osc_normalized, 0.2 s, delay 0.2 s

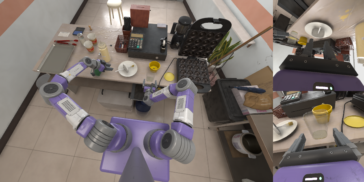R 533 -51 63, 95 0 -31, 0 -100 0, 94. L 569 309 164, 44 -52 -73, 76 65 0, 36. Camera 30 8 927, 41 5 -91, 13 -99 0

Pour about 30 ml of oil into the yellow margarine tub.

[-0.070, 0.003, 0.035, 0.000, 0.000, 0.000, -1.00, 0.000, 0.000, 0.000, 0.000, 0.000, 0.000, 0.22]
